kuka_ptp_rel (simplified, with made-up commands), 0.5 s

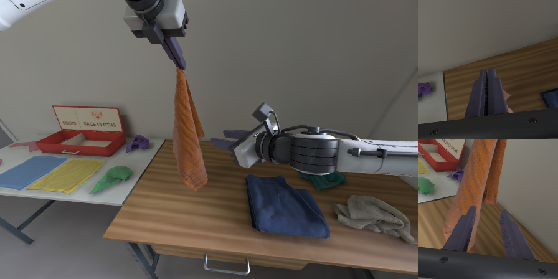R joints 105 42 -101 123 32 -42 64, 549 4 1150, 73 58 -36, 67 -72 20, 43. L joints 126 27 -89 70 87 -77 35, 658 144 1353, 73 -13 -67, -17 -99 0, 2. Torso joints 395. Base. Head 5 32. Camera 159 8 1386, 84 8 -53, 9 -100 0

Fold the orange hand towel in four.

R: PTP_REL {A1 0.01, A2 -1.59, A3 0.09, A4 0.95, A5 5.70, A6 -6.34, A7 9.68}
L: PTP_REL {A1 0.03, A2 -0.03, A3 0.01, A4 -0.08, A5 0.02, A6 -0.03, A7 -0.05}
L: GRIP(0.0)
